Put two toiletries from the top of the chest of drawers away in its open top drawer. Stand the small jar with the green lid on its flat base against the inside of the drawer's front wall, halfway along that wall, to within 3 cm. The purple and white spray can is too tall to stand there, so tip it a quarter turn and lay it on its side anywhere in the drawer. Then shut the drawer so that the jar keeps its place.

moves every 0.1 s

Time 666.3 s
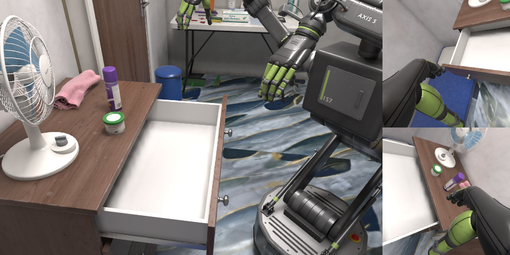C535 R508571515500600500420500440096t515488623i521606624m504606625r487607622l472604602e572565572 L560585419500600499580500560096t515512623i521394624m504394625r487393622l472396602e633554380

R501499499 L501499499
R501501499
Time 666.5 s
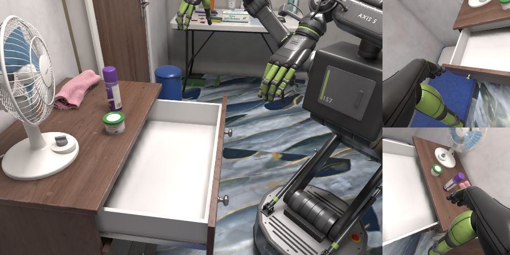C535 R508571515500600500420500440096t515488623i521606624m504606625r487607622l472604602e572565572 L560585419500600499580500560096t515512623i521394624m504394625r487393622l472396602e633554380

R501505498498501501500
R500513495496503501500
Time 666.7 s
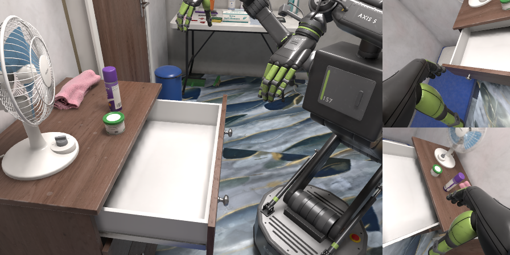C535 R508573514499600497419498441096t515488623i521606624m504606625r487607622l472604602e572566573 L560585419500600499580500560096t515512623i521394624m504394625r487393622l472396602e633554380

R499523493494506502500t500501500i500499500m500499500r500499500
R499531491492507502500
